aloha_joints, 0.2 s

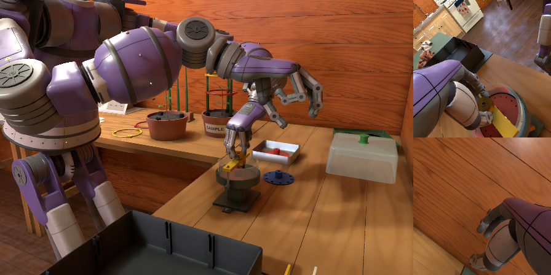R joints 77 29 -55 93 20 -59 46, 665 -73 303, 46 9 -88, 87 17 47, 40, tips 15 20 124, 24 74 125, 6 74 125, -10 40 66. L joints 94 37 -94 75 121 -66 -84, 483 112 141, 0 0 -100, 33 94 0, 22, tips 16 -28 124, 23 -66 126, 6 -64 126, -10 -43 55. Torso joints 489. Base. Camera 779 -630 434, -45 84 -30, 88 47 -1
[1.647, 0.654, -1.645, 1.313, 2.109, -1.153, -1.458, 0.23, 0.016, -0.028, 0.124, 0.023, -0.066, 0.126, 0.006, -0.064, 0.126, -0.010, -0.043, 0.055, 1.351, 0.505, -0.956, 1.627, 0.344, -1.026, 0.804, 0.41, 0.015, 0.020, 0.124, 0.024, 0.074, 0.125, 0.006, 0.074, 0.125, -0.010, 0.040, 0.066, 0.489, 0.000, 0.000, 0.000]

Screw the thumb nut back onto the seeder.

[1.670, 0.473, -1.656, 1.064, 2.119, -1.496, -1.905, 0.07, 0.015, -0.050, 0.117, 0.021, -0.051, 0.121, 0.005, -0.052, 0.121, -0.010, -0.042, 0.056, 1.355, 0.506, -0.955, 1.633, 0.345, -1.031, 0.804, 0.41, 0.015, 0.019, 0.124, 0.024, 0.074, 0.125, 0.006, 0.074, 0.125, -0.010, 0.040, 0.066, 0.488, 0.000, 0.000, 0.000]
